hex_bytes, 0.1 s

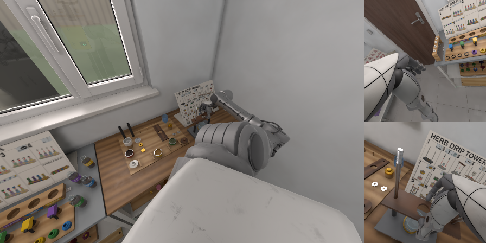R 160 612 695, -15 98 -16, -55 5 83, 30, tips 14 18 123, 17 79 123, 7 48 70, -11 45 62. L -572 402 -387, 0 100 0, 91 0 -41, 104, tips 9 10 133, 25 -112 135, 6 -113 135, -11 -113 131. Base. Head -66 44. Camera 774, 0 70 72, 100 0 0

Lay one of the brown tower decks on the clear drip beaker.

7DD80D896800800800DBC800800800800800800800800800800800800800800800800800800000800800800800800800800800800800800800800800800800800
